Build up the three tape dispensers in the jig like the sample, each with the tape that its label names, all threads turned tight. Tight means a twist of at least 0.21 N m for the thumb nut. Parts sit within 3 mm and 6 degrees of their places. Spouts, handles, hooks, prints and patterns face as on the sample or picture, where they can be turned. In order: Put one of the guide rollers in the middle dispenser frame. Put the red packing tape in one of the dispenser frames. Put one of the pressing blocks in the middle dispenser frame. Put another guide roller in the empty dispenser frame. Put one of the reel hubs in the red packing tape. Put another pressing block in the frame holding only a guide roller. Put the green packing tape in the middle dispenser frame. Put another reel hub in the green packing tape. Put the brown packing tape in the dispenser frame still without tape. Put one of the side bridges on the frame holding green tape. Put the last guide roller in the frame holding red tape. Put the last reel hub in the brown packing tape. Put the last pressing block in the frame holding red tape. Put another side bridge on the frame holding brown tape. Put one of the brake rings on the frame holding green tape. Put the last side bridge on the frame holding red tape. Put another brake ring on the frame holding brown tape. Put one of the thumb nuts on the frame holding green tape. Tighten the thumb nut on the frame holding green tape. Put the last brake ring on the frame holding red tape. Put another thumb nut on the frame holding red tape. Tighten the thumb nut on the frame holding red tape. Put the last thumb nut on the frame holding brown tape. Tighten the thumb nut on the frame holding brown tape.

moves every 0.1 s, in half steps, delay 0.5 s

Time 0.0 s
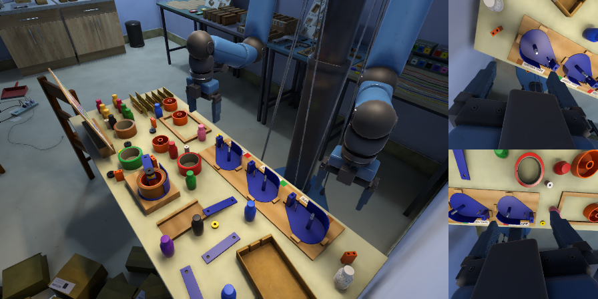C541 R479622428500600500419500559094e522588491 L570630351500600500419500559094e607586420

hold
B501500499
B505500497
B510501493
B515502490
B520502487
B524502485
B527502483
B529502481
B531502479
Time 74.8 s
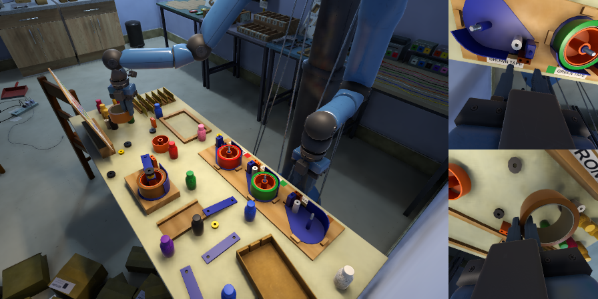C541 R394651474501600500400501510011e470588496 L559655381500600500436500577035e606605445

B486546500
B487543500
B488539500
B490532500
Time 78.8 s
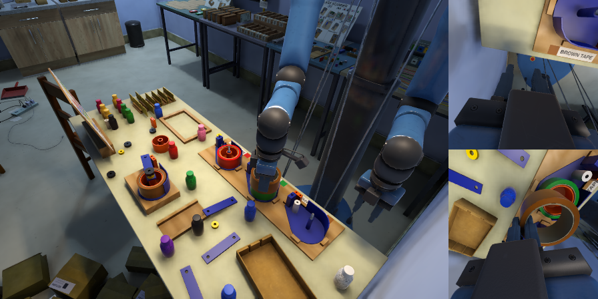C541 R528648370499600500527500596011e551598447 L597655356500600500436500577035e644605419

R548502461498536499500
R538502469500534500500
R524500481500526500500
R510500491498516499500
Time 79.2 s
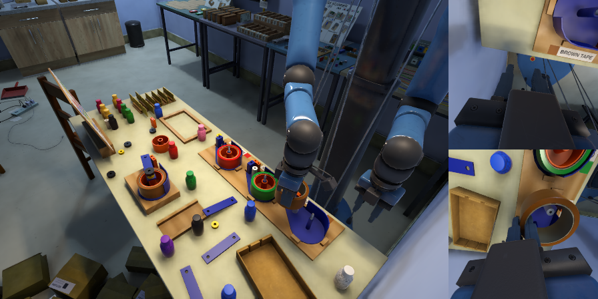C541 R541648360500600500549500587011e555593438 L597655356500600500436500577035e644605419

R504502498498508499500
R502500501500504500500
hold
R500498500
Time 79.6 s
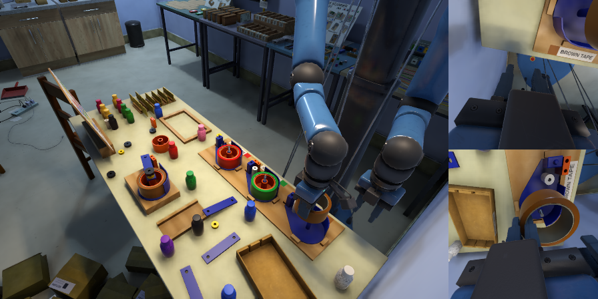C541 R553648350500600500573500569011e559588430 L597655356500600500436500577035e644605419

hold
hold
R500516500
R500534500
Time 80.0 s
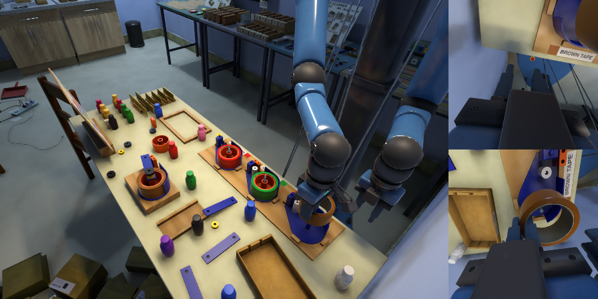C541 R554649349500600500577500564011e559588429 L597655356500600500436500577035e644605419

R500542500500502500500
R498546499
R500556500
R500560500
R500548500
R500528500
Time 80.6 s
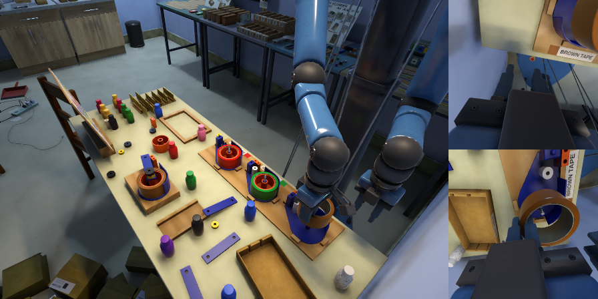C541 R554653349500600500577500564011e559587429 L597655356500600500436500577035e644605419

R500514500
hold
hold
hold
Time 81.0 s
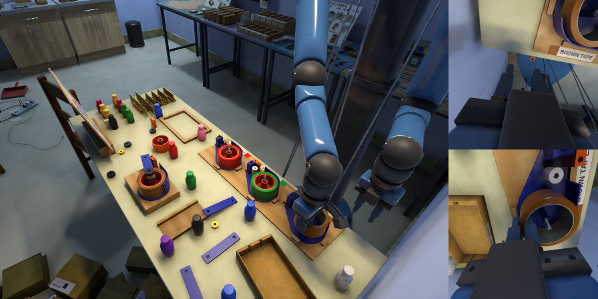C541 R554665349500600500577500563011e559585426 L597655356500600500436500577035e644605419

R502502501500500500510
R502502501500500500509
hold
hold
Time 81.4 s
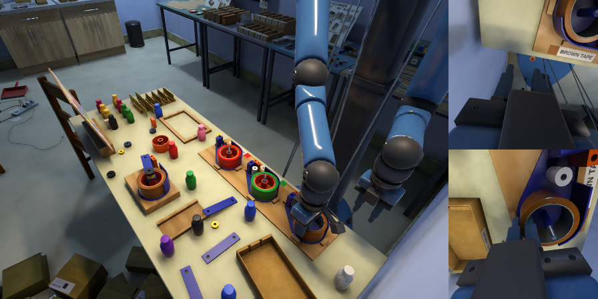C541 R554669349500600500577500564011e559583424 L597655356500600500436500577035e644605419

hold
R500498500
R500496500 L500498500
R499484502 L500492500
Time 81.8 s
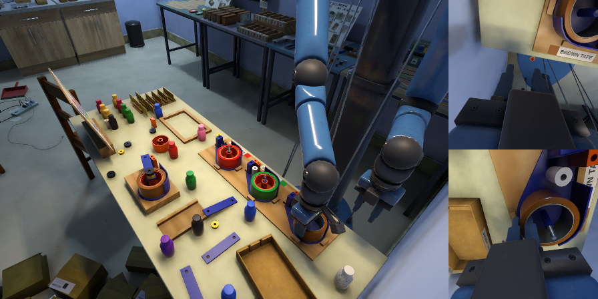C541 R554669349500600500577500563011e559583424 L597655356500600500436500577035e644605419

R499470502 L500486500
R500454500 L502488501
R500444500
R500450500
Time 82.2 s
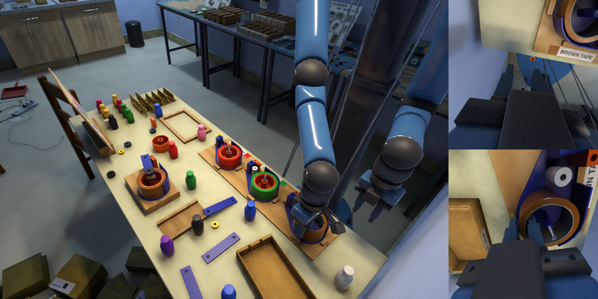C541 R554669349500600500577500563020e559584425 L597655356500600500436500577035e644605419

R502466501
R500482500
hold
hold
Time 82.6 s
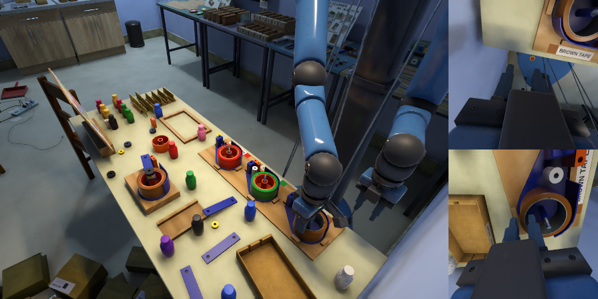C541 R554661349500600500577500563020e559586427 L597653356500600500436500577035e644605419

hold
hold
hold
B501498500
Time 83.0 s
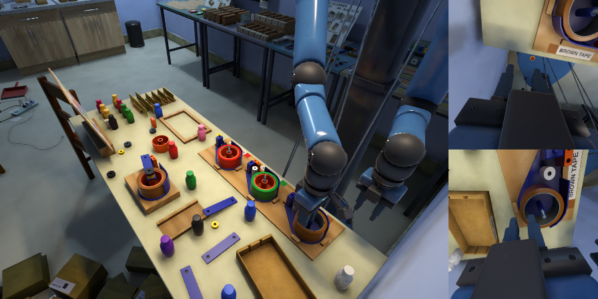C541 R554655349500600500577500563020e559587429 L597653356500600500436500577035e644605419

B506493500
B512486500
B518478500
B524471500
B529465500
B532461500
B534458500
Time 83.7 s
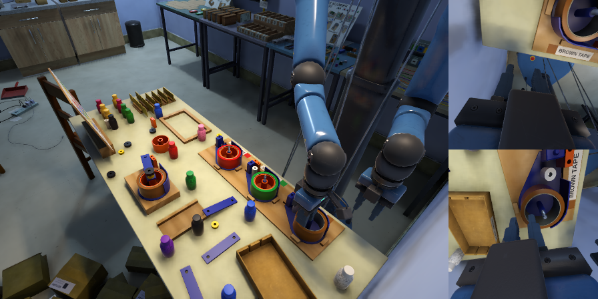C541 R553655350500600500577500563020e558587429 L596653356500600500436500577035e643605420

B536456500
L500500500 B536456500
B535457500
B534459500
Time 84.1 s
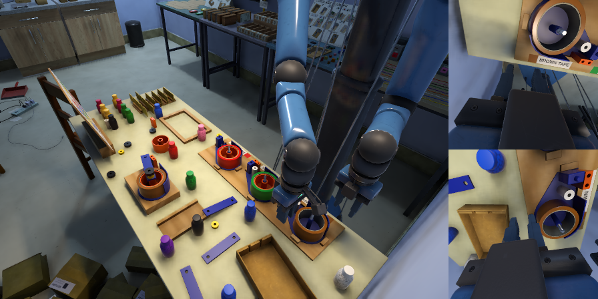C541 R537655352500600500577500563020e542587432 L580653359500600500436500577035e627605423

B531462500
B527466500
B523472500
B518479500
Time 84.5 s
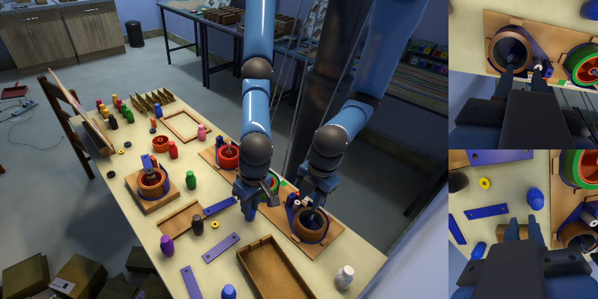C541 R512655357500600500577500563020e518587437 L556653364500600500436500577035e603605427

B512486500
B505493500
hold
hold
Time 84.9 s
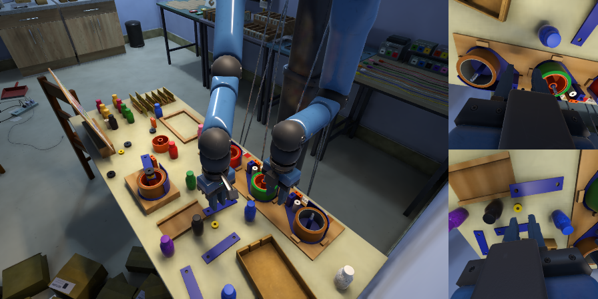C541 R490655362500600500577500563020e496587441 L533653368500600500436500577035e581605432

hold
hold
hold
R484496513500494500506
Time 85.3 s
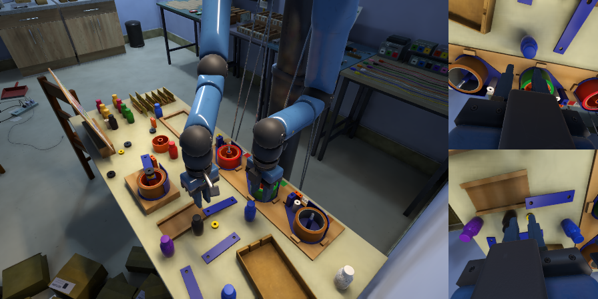C541 R481655363501600500577500563020e487587443 L524653370501600500436500577035e572605433

R473490527500486500500 L498500499500498500505
R455490548500482500500 L497500497500492500500
R436492564500482500500 L492500494500484500500
R427494572500482500500 L481502482500476500500
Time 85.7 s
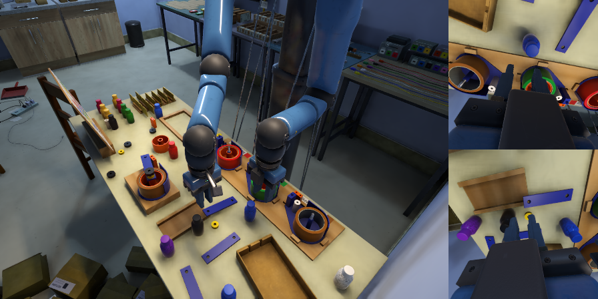C541 R482655363500600500577500563020e488587443 L526653370500600500436500577035e573605433

R425496575500482500500 L466504469500468500500
R423498574502484501500 L456504459500466500500
R423500574502486501500 L450504454500464500500
R423500574502486501500 L448504449500464500500
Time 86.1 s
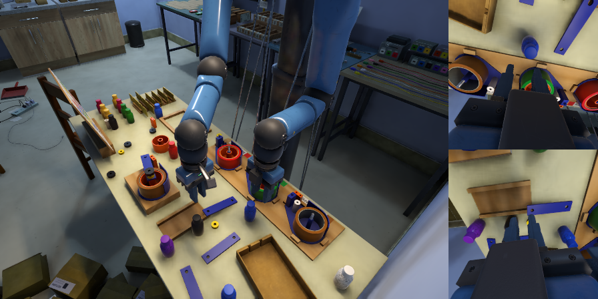C541 R476653369500600500571500570024e485591449 L525654369500600500434500575035e572605433

R425498575502486501500 L447502448500464500500
R425498575500486500500 L445500447500464500500
R425500575500486500500 L443500447499466502500
R426500574502486501500 L443500447499466502500
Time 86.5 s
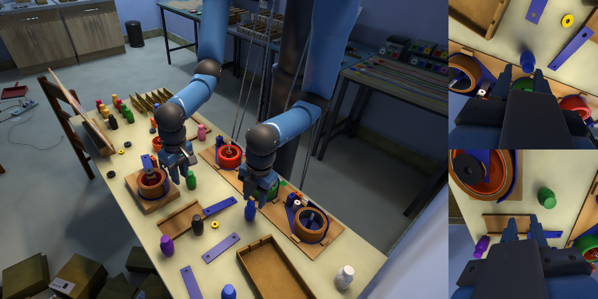C541 R459652385500600499562501579026e481599463 L518654363500600500419500558040e567607425

R426500574503486500500 L444500446500464500500
R423498574502486501500 L444500446500464500500
R423500574502486501500 L444500446500464500500
R426500574502486501500 L445500447499464502500
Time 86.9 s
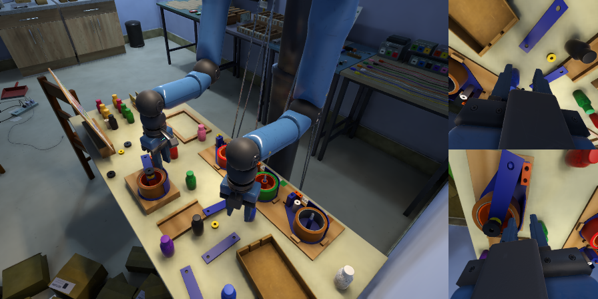C541 R442652402500600499553501585026e478603473 L506655351500600501406500533040e556607412

R425500575500486500500 L447504448499466502500
R425500575500486500500 L447512451499466502500
R424500572502486501500 L450522454500464500500
R424500572502486501500 L458536460500464500500
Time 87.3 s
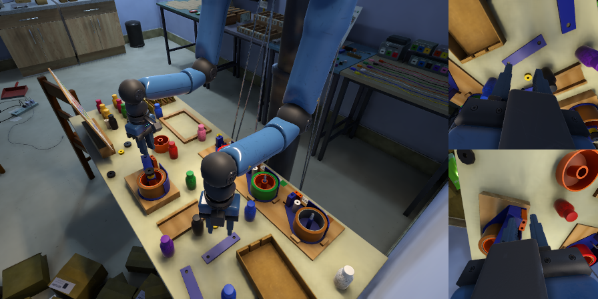C541 R426652419500600500543500590026e475604480 L493655339500600501400500506040e545605399

R426500574502486501500 L466548466499468502500
R425500575502486501500 L478550479499476502500
R425502575500486500500 L490544490497484500500
R424502572500486500500 L500526497497492500500
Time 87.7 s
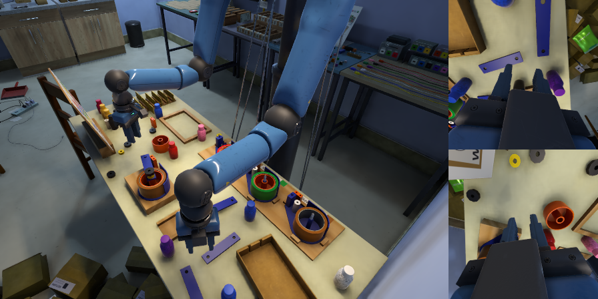C541 R409652435501600499533500594026e471604484 L481657328500600500402500479040e534599387

R426502574502486501500 L502508501
R425502575500484503500
R425502575500484503500 L500498500500500500500
R427506572502482501500
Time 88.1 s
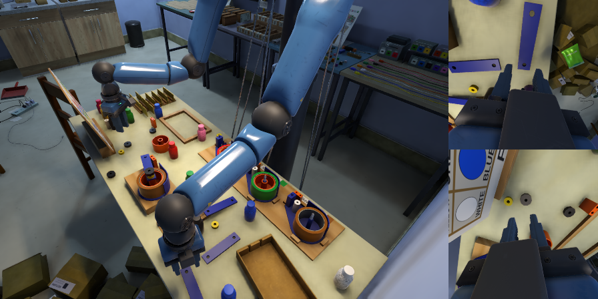C541 R392652452500600500522500597026e463602486 L474667321500600501410500456040e526591378

R432508566500482500500 L500500500
R449510549500484500500
R469510531502486501500
R486506514502492501500
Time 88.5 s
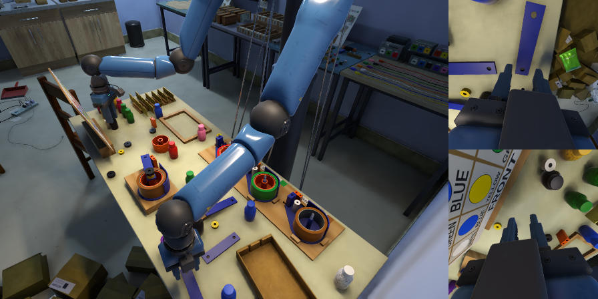C541 R375653468500600500511500599026e452598489 L473670320500600500412500453040e525591378

hold
hold
R503500500
hold
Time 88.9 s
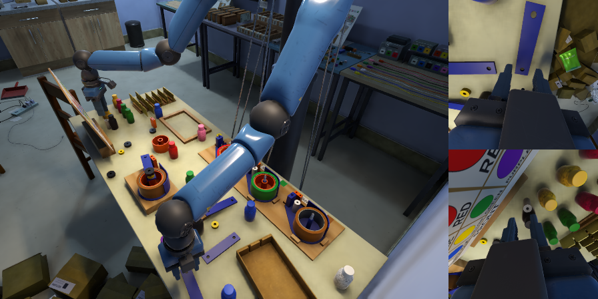C541 R361655482501600499498501600026e439591493 L473670320500600500412500453040e525591378

hold
hold
R501500498 L501498498
hold
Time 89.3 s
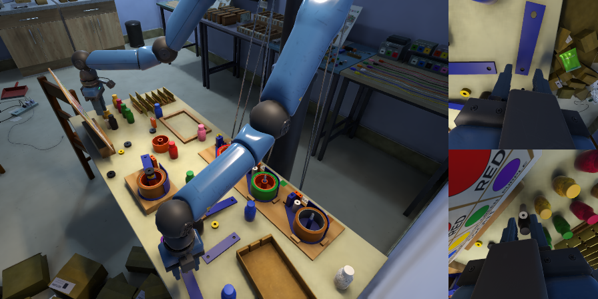C541 R359656484500600500494500600026e438590494 L473670320500600500412500453040e525591378

hold
hold
R503514500 L502514501
R503532500500502500500 L502526501
